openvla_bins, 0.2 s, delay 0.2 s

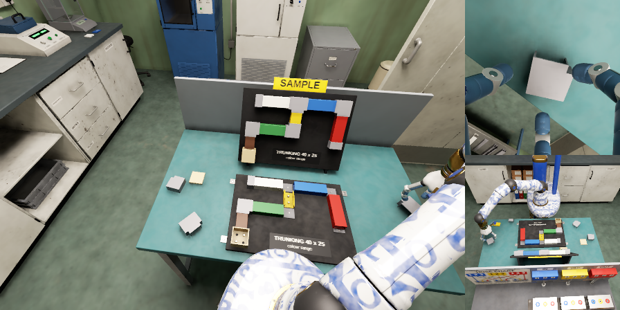R 664 166 737, 1 69 72, -11 -72 69, 67, tips 0 -42 147, 36 21 147, -36 21 147. Base. Camera 1598, 0 -66 -76

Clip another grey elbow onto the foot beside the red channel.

128 130 132 128 128 128 121 128 128 128 128 128 128 128 128 128 128 128 128
